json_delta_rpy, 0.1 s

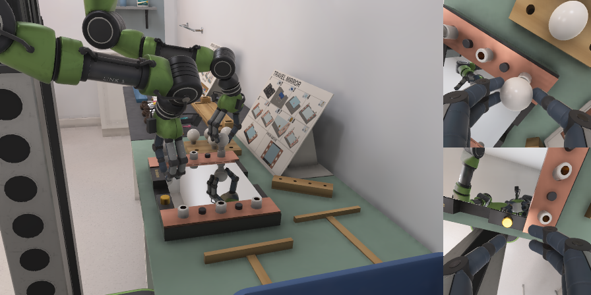R 195 -123 132, 0 0 -100, 34 -94 0, 31, tips 0 -24 145, 12 23 146, -12 23 146. L 404 142 102, -25 -10 -96, 88 39 -27, 37, tips 0 28 145, 12 -26 147, -12 -27 147. Base. Camera 90 -908 505, 27 89 -37, 96 -28 3

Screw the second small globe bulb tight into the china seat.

{"left": {"position": {"x": -0.2, "y": -1.3, "z": -0.1}, "rotation": {"roll": 0.3, "pitch": -0.1, "yaw": -6.0}, "grip": 0.18}}
